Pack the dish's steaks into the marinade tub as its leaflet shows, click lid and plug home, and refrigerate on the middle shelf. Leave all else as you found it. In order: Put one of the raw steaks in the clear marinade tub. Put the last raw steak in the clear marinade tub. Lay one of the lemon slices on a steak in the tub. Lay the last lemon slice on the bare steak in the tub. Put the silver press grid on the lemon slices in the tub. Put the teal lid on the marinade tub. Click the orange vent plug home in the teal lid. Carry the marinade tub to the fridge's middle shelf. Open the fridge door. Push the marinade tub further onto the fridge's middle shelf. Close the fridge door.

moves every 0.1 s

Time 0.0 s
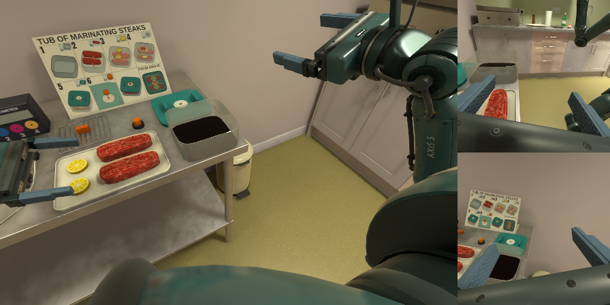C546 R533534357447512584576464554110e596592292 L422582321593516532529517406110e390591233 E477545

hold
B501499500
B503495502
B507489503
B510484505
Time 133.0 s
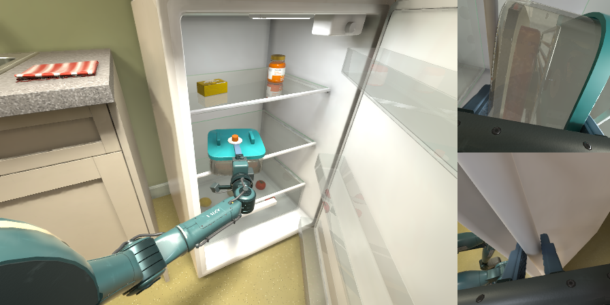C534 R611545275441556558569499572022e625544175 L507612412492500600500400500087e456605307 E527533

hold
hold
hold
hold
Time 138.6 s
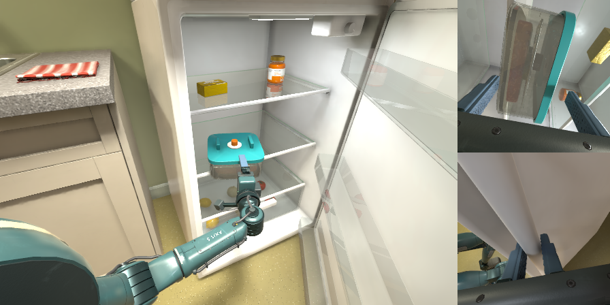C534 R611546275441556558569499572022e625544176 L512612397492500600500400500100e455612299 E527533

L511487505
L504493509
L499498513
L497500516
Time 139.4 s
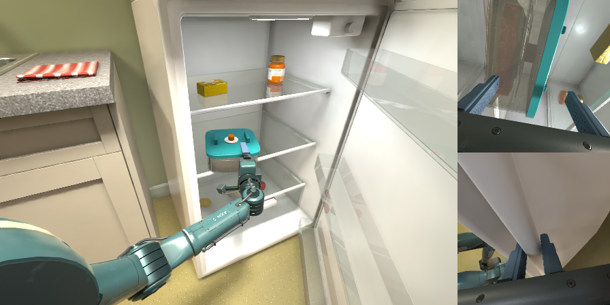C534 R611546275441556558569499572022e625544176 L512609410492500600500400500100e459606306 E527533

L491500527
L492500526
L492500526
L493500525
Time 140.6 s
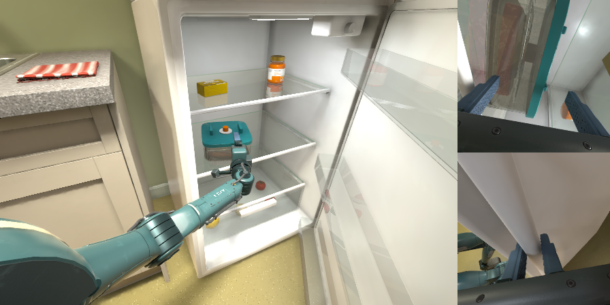C534 R611546275441556558569499572022e625544176 L507609428492500600500400500100e464597315 E527533

L501500487
L502501475
L502500465500501500500
L503501456500504500500
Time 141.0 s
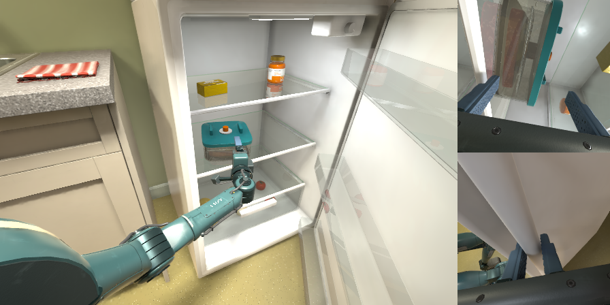C534 R611546275441556558569499572022e625544176 L508609418493500600500400500100e459603310 E527533

L502501451499507500500
L501502449499510500500e461517475
R499500499 L500502449499512500500e457511476
R494500500 L499504448499514500500e456507476
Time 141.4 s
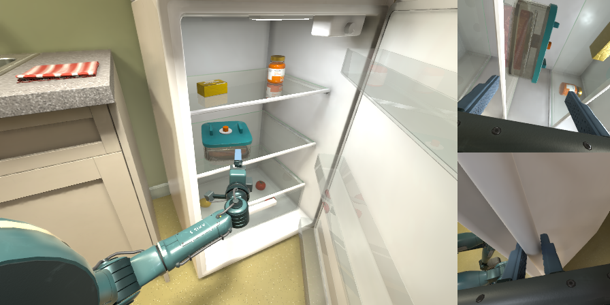C534 R611546275441556558569499572022e625544176 L508610396506502600500400502100e442611298 E527533

R486500501 L497504448499514500500e455503476
R475501502499500500500 L493505449499514500500
R465501504499500500500 L489506451498514500500
R456501506499500500500 L483507453498514500500
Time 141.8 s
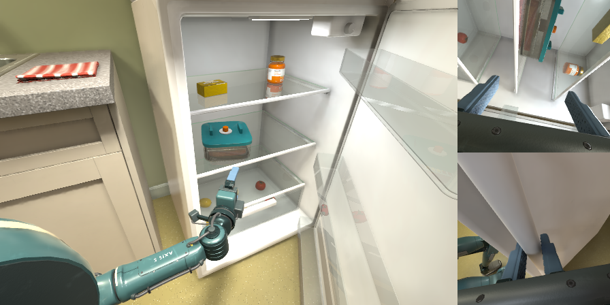C534 R602546277443556560572499570022e624543174 L505612374527504596501400504100e422611288 E527533

R453501508500500500500 L478509455499513500500
R452501510500500501500 L473510457499511500500
R453501511500500501500 L469510461498510501500e452467482
R453501513499500501500 L467511463498510501500e454461486
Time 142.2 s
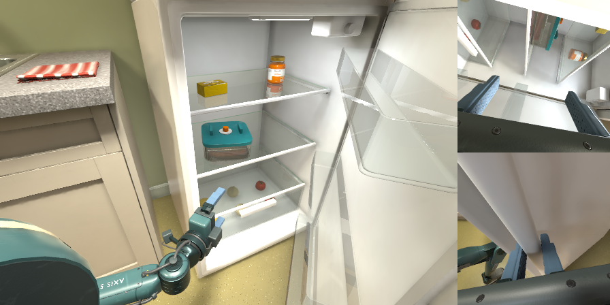C534 R582545281445556562574498567022e626545179 L494616356543507590503400506100e401600279 E527533

R454501514499501501500 L465512465499508501500e459459488
R454501516500502501500 L462512467499507501500
R455501517500502501500e508503547 L460512469498506501500
R456501519500503501500 L459513471498504501500
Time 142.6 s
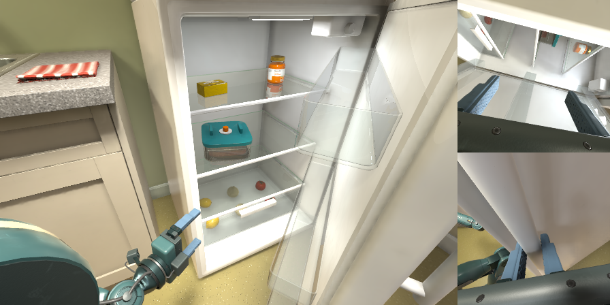C534 R562545288448556564577498564022e630548197 L478621341553510584505400508100e385580276 E527533

R457500521499503501500 L458513474498502501500
R458500522499503501500 L459512477498501501500
R459499524500504501500 L461511480
R460499526500505502500 L467510484499500501500e499476518
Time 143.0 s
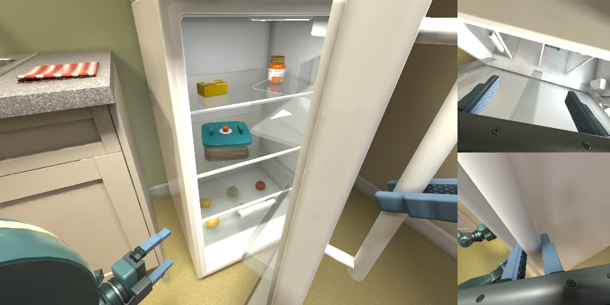C534 R544545297453556568581498558022e629546223 L461626330555513583507401511100e379564280 E527533

R461498527500504502500 L473508488e502482519
R462498529499504502500 L480506493499499500500e502489513
R463497531499505502500 L487504496e501494507
R464497533500507502500 L493503498
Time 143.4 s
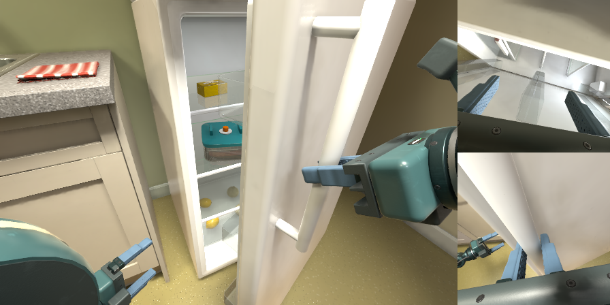C534 R527546309458557571585498552022e618540248 L452628326555514583507401512100e380558286 E527533

R465496534500508503500
R467496535500508503500e464488537
R469495537500509503500 L500500500500500501500
R471495538500510503500
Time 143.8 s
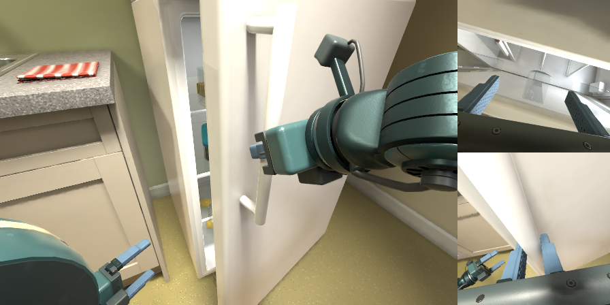C534 R511546323467557575591498542022e602535265 L451629326554514583508401512100e380558286 E527533

R472495539500510503500
R474494540500510503500
R477494539500510503500
R481494535500509503500
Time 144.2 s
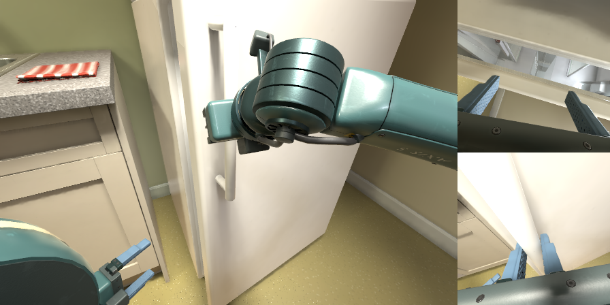C534 R498546338477557579595497530022e583532276 L451629326554515583508401512100e380558286 E527533

R487494529500508504500
R492494523501507504500
R495494519501506504500
R497494517500505503500
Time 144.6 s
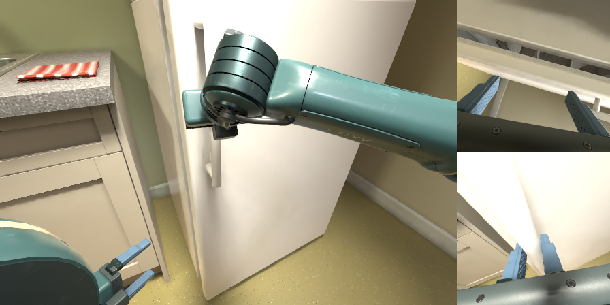C534 R492546347483557581597497522022e572531279 L451629326554515583508401512100e380558286 E527533

R497494517500505503500
R498494516500505503500
R499494513501505503500 L501499500
R502494509
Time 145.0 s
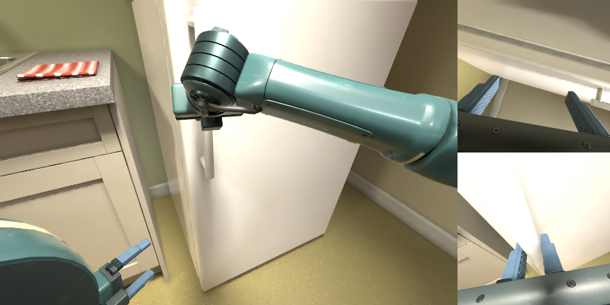C534 R488546354487557581598497518022e565530281 L452629326554515583508401512100e381558286 E527533

R502494509500504504500
R502494509
hold
hold
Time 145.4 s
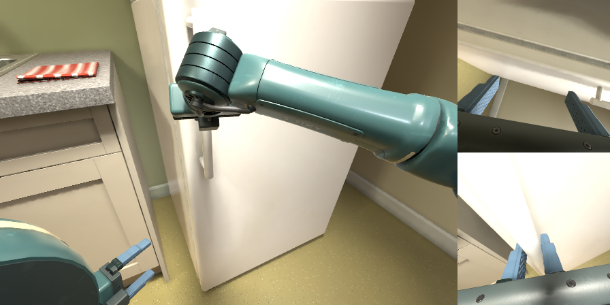C534 R487546354488557581599498516022e563530281 L452628326554515583508401512100e380558286 E527533

hold
hold
L499502501
hold
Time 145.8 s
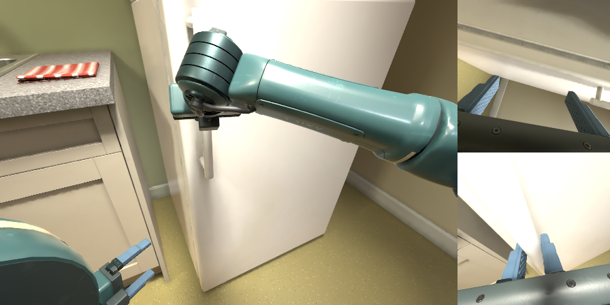C534 R487546354488557581599498516022e563530281 L451629326554515583508401512100e380558286 E527533

L500501500
hold
hold
R502494507501502503540
